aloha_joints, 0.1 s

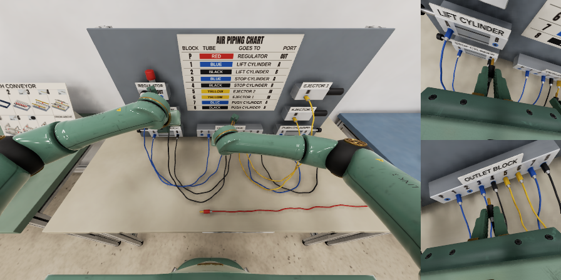R joints 73 21 -89 99 57 -102 -59, 561 -70 926, 67 -9 -74, -13 -99 1, 12. L joints 77 37 -76 111 69 -106 -72, 569 164 1022, 66 8 -74, 10 -99 -2, 12. Torso joints 350. Base. Head 0 47. Camera 141 0 1386, 68 0 -73, 0 -100 0
[1.340, 0.654, -1.323, 1.945, 1.206, -1.854, -1.252, 0.11, 1.274, 0.366, -1.549, 1.720, 0.989, -1.777, -1.037, 0.11, 0.350, 0.000, 0.000, 0.000, 0.001, 0.822]

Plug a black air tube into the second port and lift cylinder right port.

[1.298, 0.661, -1.320, 1.840, 1.099, -1.638, -1.475, 0.00, 1.258, 0.280, -1.595, 1.524, 0.857, -1.516, -1.229, 0.00, 0.350, 0.000, 0.000, 0.000, 0.001, 0.821]
